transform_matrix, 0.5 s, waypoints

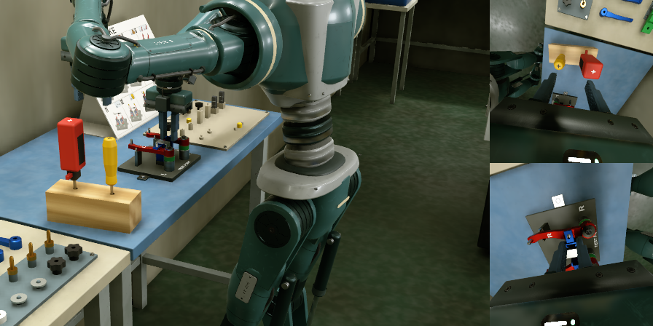R 378 -18 70, 0 0 -100, -99 -17 0, 19. L 312 330 274, 0 0 -100, 99 17 0, 56. Base. Camera -663 1384 734, 46 -80 -39, -86 -52 4
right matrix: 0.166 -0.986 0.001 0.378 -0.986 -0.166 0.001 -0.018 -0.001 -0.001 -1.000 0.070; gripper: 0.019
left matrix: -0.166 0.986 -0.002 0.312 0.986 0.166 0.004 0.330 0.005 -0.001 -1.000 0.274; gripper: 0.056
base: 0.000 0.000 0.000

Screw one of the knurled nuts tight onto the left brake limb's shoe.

right matrix: 0.166 -0.986 0.001 0.378 -0.986 -0.166 0.001 -0.018 -0.001 -0.002 -1.000 0.080; gripper: 0.034
left matrix: -0.166 0.986 -0.002 0.312 0.986 0.166 0.004 0.330 0.004 -0.001 -1.000 0.274
